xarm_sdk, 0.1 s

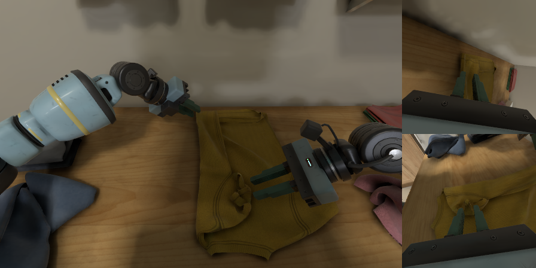R 426 -119 52, 0 79 -61, 100 0 1, 23. L 681 23 50, 31 -66 -69, -7 -74 67, 17. Base. Head 0 45. Camera 228 0 404, 71 0 -71, 0 -100 0
right.set_servo_cartesian([425.9, -119.4, 51.5, 179.5, -52.2, 90.5])
right.set_gripper_position(177)
left.set_servo_cartesian([681.3, 22.7, 49.9, 135.5, -15.9, 9.8])
left.set_gripper_position(132)
base.move(0.0, 0.0, 0.0)
head.move(-0.1, 45.0)

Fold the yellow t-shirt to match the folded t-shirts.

right.set_servo_cartesian([427.4, -127.1, 60.3, 174.8, -49.2, 96.8])
left.set_servo_cartesian([676.7, 28.0, 57.4, 136.8, -15.6, 9.4])
left.set_gripper_position(156)
base.move(-0.1, -0.1, 0.0)
head.move(-0.1, 44.9)
